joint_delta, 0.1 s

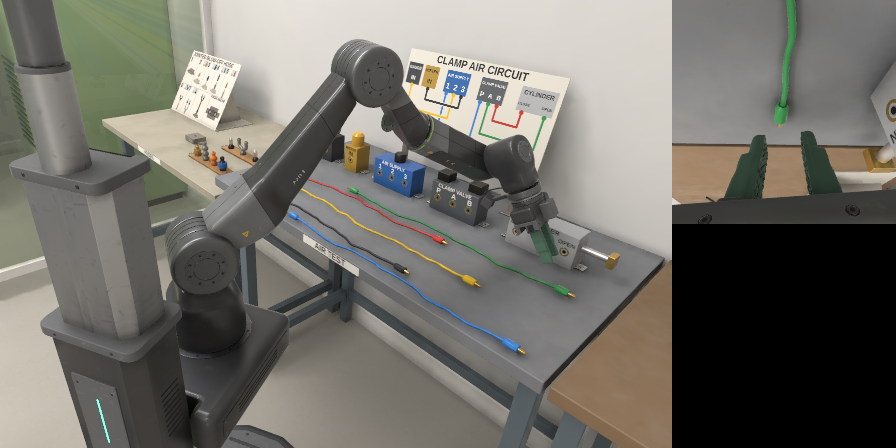R joints 47 52 64 -38 52 81, 413 -614 80, -17 -53 -83, 96 -29 0, 28. Torso joints 400. Base. Camera -554 -466 603, 83 28 -48, 34 -94 4

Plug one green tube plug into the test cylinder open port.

R512540441498544535500 B500500500
